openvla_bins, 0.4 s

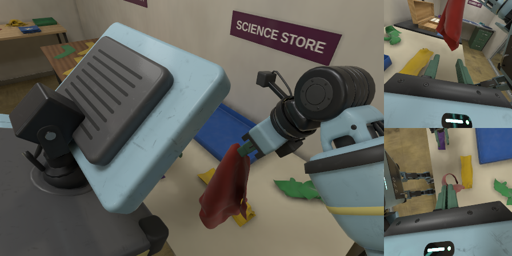R 114 46 456, -35 44 83, 75 -39 53, 2. L -64 101 750, 64 61 -47, -75 38 -53, 39. Base. Camera 714, 2 -79 -62

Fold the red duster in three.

128 128 128 128 128 128 7 128 128 128 128 128 128 91 128 128 128
